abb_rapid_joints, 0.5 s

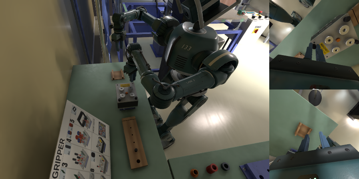R joints 119 89 -109 127 -82 98 97, 317 -370 182, -1 1 -100, -85 -52 0, 34. L joints 86 5 -84 102 88 -96 29, 347 -62 146, 0 -1 -100, 92 39 -1, 13. Torso joints 363. Base. Camera 620 505 728, -31 -61 -73, -91 41 4
T_ROB_R: MoveAbsJ [119.3,89.3,-108.5,126.7,-82.3,98.4,96.5], vmax, fine, tool0;
T_ROB_R: g_MoveTo 34.2;
T_ROB_L: MoveAbsJ [86.4,5.5,-83.8,102.1,87.9,-95.9,29.3], vmax, fine, tool0;
T_ROB_L: g_MoveTo 12.7;
Set_torso [362.8];
Set_base [0.0,0.0,0.0];

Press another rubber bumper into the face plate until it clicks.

T_ROB_L: MoveAbsJ [85.2,5.7,-84.9,102.2,86.4,-94.9,29.2], vmax, fine, tool0;
T_ROB_L: g_MoveTo 0.3;
